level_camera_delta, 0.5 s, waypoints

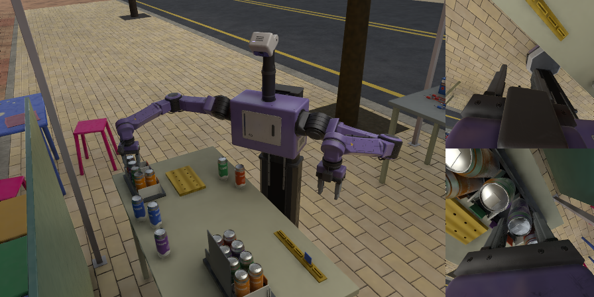R -511 930 1525, 0 100 0, -100 0 -3, 54. L 352 830 1085, 0 100 0, -82 0 57, 53. Base. Camera 1057, -3 49 87, 100 6 0

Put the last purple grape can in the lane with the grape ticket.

R500456501 L500500500500500500500 B500500500
